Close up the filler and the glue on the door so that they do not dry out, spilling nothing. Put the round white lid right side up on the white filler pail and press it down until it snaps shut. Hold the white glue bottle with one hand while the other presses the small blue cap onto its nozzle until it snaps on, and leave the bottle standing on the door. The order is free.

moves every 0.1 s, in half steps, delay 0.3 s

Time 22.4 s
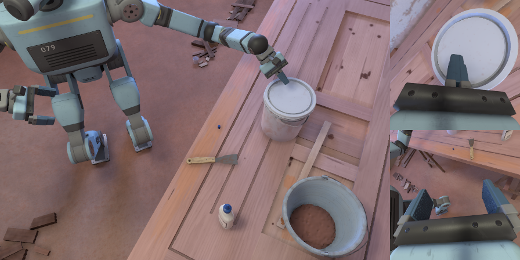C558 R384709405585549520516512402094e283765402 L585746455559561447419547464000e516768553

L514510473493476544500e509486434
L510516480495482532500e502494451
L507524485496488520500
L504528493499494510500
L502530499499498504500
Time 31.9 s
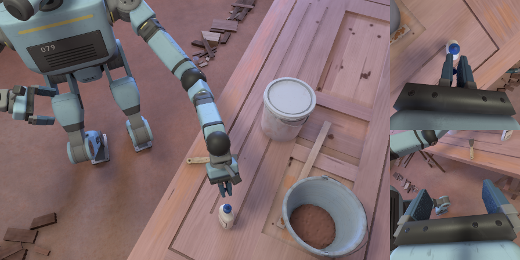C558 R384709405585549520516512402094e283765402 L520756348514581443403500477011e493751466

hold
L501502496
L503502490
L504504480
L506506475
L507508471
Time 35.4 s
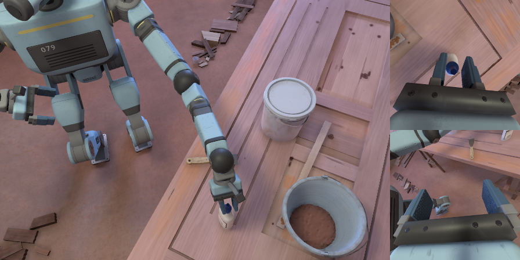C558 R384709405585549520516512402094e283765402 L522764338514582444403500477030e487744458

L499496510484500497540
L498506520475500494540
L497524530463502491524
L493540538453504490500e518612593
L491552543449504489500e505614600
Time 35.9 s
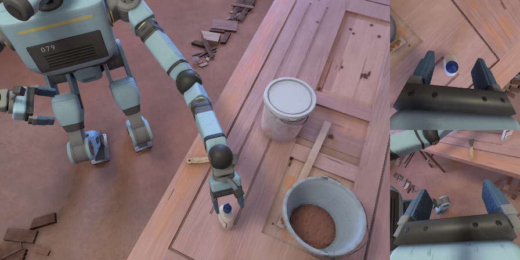C558 R383709405585549520516512402094e283765402 L522763340515574434403500477090e491753465

L491554545447504488500
L491548543451502489500
L492542539459502492500
L494530527471502493500
L497520518480502496500
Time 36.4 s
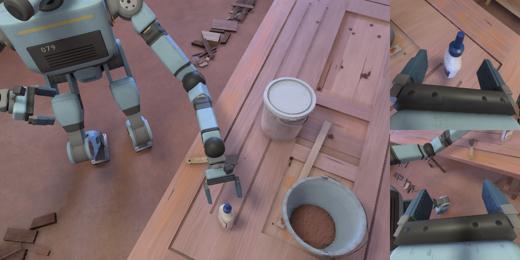C558 R384708405585549520516512402094e283765402 L519775352519535408402500480094e492780490

L498510508
L499504502496500499500
hold
hold
L502504494
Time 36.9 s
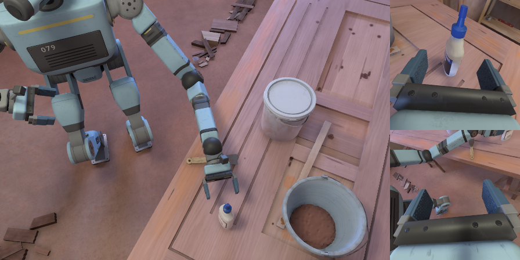C558 R384709405585549520516512402094e283765402 L519780356518519404402500481094e490787498

L502510486
L506516475
L508522465
L509522455
L509522450
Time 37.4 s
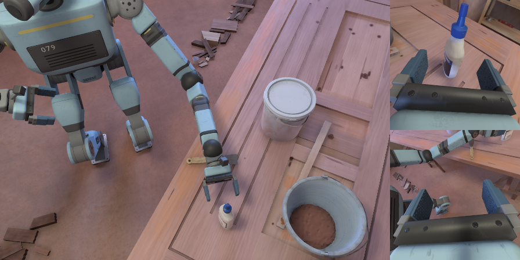C558 R384709405585549520516512402094e283765402 L519783352518519403402500481094e490785495

L508518452
L508514459
L507510471
L505506485
L502502492
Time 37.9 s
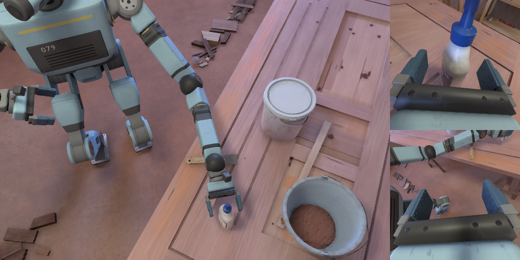C558 R384709405585549520516512402094e283765402 L521788340518519403402500481094e490776482

hold
hold
L498500501500500500460
L500500500500500500460
L500500500500500500460
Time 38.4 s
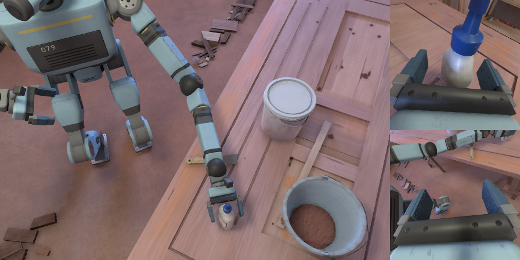C558 R384709405585549520516512402094e283765402 L522789338518519404402500481094e490773479

L500500500500500500460
L500502500500500500460
L500500500500500500490
L500500500500500500490
L500500500500500500490
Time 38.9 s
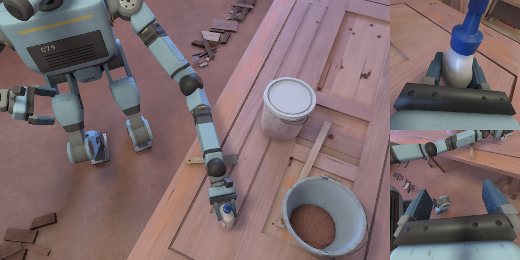C558 R384708405585549520516512402094e283765402 L522789338518519404402500481044e490773479

hold
hold
hold
hold
L500490500
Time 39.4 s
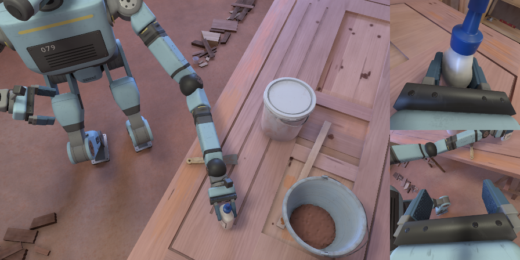C558 R384709405585549520516512402094e283765402 L522789338518519404402500481044e490773479

L498478501
L490466505500502500500
R500500500 L482460511500504500500
R511504497499502502500 L468460522500506500500
R525510493499504504460 L452468529500510500500
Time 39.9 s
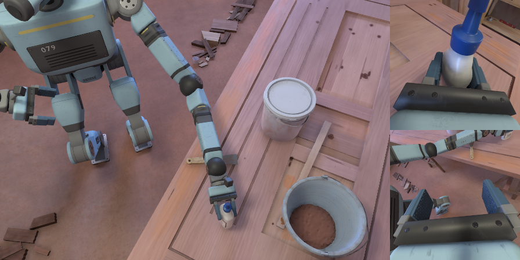C558 R384709405585549520516512402094e283765402 L521785338518519404402500482044e490775480

R545520489498508508460 L438484538498512499500e507530546
R566530482498514512460 L433492542498512499500e504532549
R582536477497516516460 L428498545500512500500e500534548
R592540473495518517466 L428496545500512500500e499530546
R594542472495518517500 L428496543500512500500
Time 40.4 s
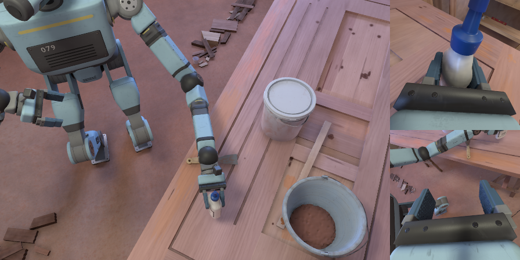C558 R394713402583554514509512401062e289763400 L507778347509519402400500490044e490782491

R594542472497518518500 L427496543500512500500
R594542472497520518500 L426498545500514500500
R594540474495520517500 L426498545500514500500
R594540474495520517500e580474505 L426496545499512502500
R592540473497518518500e583474510 L426496545498512501500
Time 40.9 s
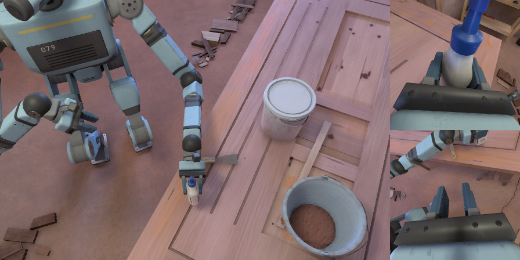C558 R420725394574568499490509401028e307756398 L488777360499520402400500502044e489791503

R590542473495518515500 L426498545498512499500
R587542474496516513500 L428498543500512500500e498512533
R573538478497514511500 L436496539500512500500e502508528
R558534482497510510500 L446498534500510500500e499508523
R537524488 L460498523500508500500e497506516
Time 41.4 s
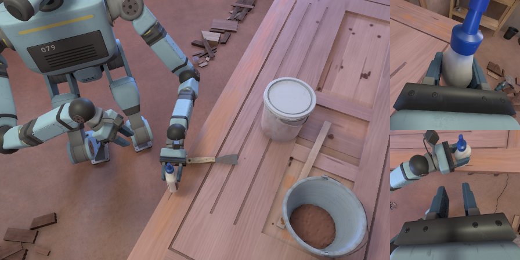C558 R447737386559579485472502404028e329748401 L466776374487519403401500513044e487796513

R521516494499502502500 L475498513e497502510
R507508496 L488498507e499500504
R502502499 Le502500501
hold
hold
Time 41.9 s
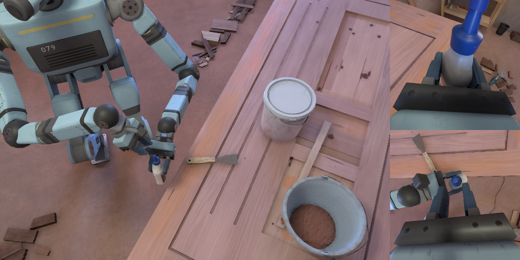C558 R454742384556581482468500405028e338745404 L458776378482519403402500518044e486798516

R504502499
R511506497
R520512496
R527518494
R528522492
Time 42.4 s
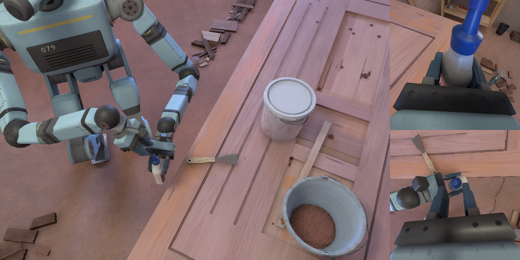C558 R456743383556581482468500405028e338745404 L458776378482519403402500518044e486798516

R525522493
R516520494
R509516497
R504512499
R502508501
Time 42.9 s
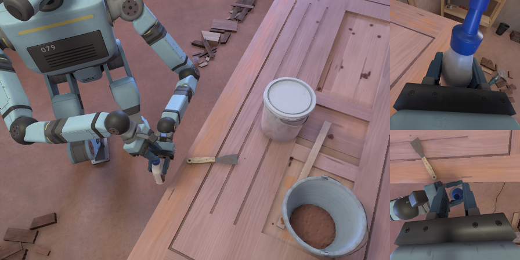C558 R462749381556581482469500405028e344745407 L458776378482519403402500518044e486798516

R502502501
hold
hold
R500500500500502500472
hold
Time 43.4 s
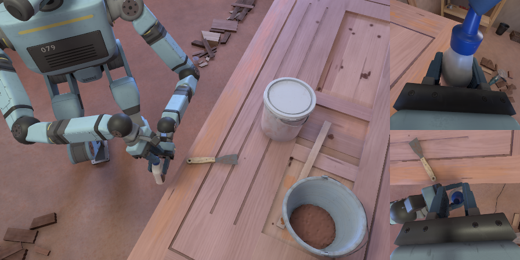C558 R463751381556581482468500405028e344745407 L458776378482519403402500518044e486798516

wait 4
L500498500
R498504499
R498508499 L500496500
R500510500 L500494500
R499512502 L500492500
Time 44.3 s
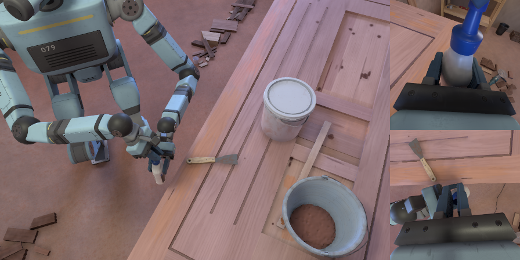C558 R463751381556581481468500405011e344745407 L458776378482519403402500518044e486798516

R499516502500500500500 L500490500
R500516500
R500516500
R500516500
hold
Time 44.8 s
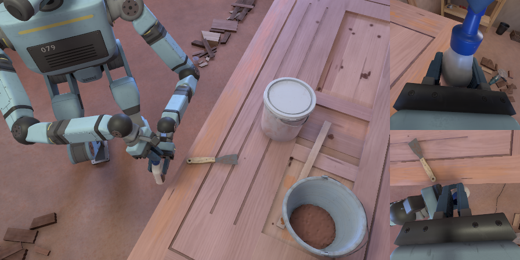C558 R463752381556580481468500405011e344746407 L458777378482520404402500518044e486798516

hold
R500514500
R500512500 L500492500
R500512500
R500510500 L502496501
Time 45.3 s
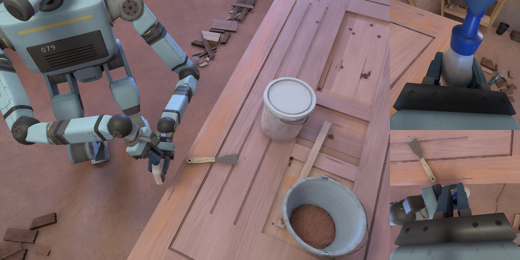C558 R463752381556580481468500405011e343746407 L458776378482519403402500518043e486798516

R500508500 L502498501
R500508500500500500517
L500500500
hold
hold
hold
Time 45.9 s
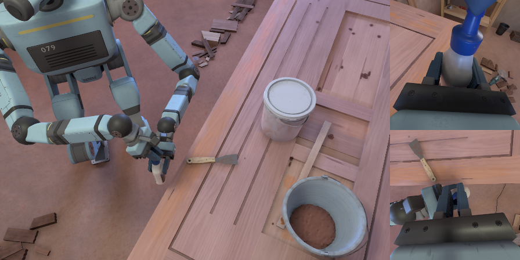C558 R463752381556580481468500405024e343746407 L458776378482518403402501518043e486798516

hold
R500496500
R500492500
R499486502
R497474503
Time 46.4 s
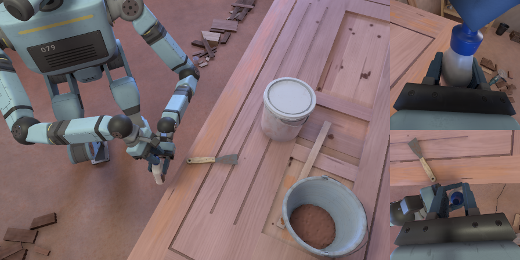C558 R463752381556581481468500405028e343746407 L458776378482519403402500518043e486798516

R491464503 L502500501
R475456507 L510500495
R459454513e474498484 L521500487500498500500
R440460518e460510482 L539500474500494500500
R428468524 L557500463500490500500
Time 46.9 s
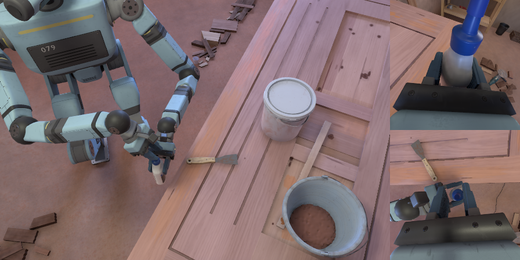C558 R460744382556580481468500405028e342743405 L459776378482519403402500518043e487797516

R430476523 L573500453500488500500
R440482519 L582500450500486500500
R458488515 L589502447500484500500
R472494508 L590502446500484500500
R488498505 L590502446500486500500
